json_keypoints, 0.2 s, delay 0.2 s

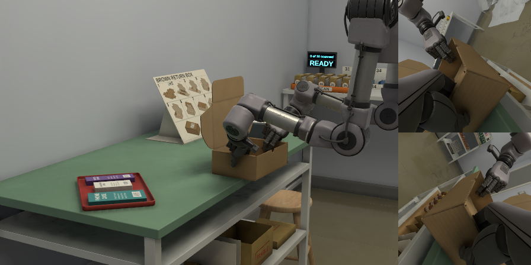R 437 -129 896, 47 4 -88, 6 100 8, 3, tips 14 47 121, 22 65 124, 5 65 124, -12 43 55, -28 40 51. L 459 129 897, 46 -13 -88, 8 99 -10, 3, tips 13 -48 121, 22 -66 124, 5 -66 125, -12 -43 55, -28 -40 51. Base. Camera -279 1768 1379, 46 -87 -21, -88 -47 0
{"right": {"points": [380.3, -133.8, 1001.3, 436.0, -140.6, 894.7, 437.4, -117.5, 896.5], "thumb": [13.6, 46.9, 120.8], "index": [22.1, 65.0, 123.7], "middle": [5.0, 65.2, 123.8], "ring": [-11.8, 42.6, 55.2], "little": [-27.7, 39.9, 50.8]}, "left": {"points": [404.5, 144.2, 1002.3, 460.4, 140.2, 895.6, 458.6, 117.4, 898.0], "thumb": [13.4, -48.0, 121.0], "index": [22.1, -65.5, 124.5], "middle": [5.0, -66.5, 124.5], "ring": [-11.8, -43.2, 55.5], "little": [-27.7, -40.1, 50.8]}, "base": [0.0, 0.0, 0.000]}

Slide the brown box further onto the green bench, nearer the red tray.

{"right": {"points": [381.4, -132.2, 1007.8, 437.1, -138.5, 901.2, 438.3, -118.4, 902.5], "thumb": [20.6, 77.9, 101.0], "index": [21.0, 51.9, 119.2], "middle": [5.0, 47.7, 116.1], "ring": [-11.6, 42.4, 56.0], "little": [-27.4, 39.7, 51.2]}, "left": {"points": [404.9, 143.2, 1006.8, 460.6, 138.4, 900.2, 459.0, 118.6, 902.1], "thumb": [20.6, -79.0, 100.6], "index": [21.1, -48.5, 118.8], "middle": [5.0, -48.5, 116.6], "ring": [-11.7, -43.3, 55.7], "little": [-27.3, -39.4, 51.4]}, "base": [-0.2, -0.2, 0.000]}
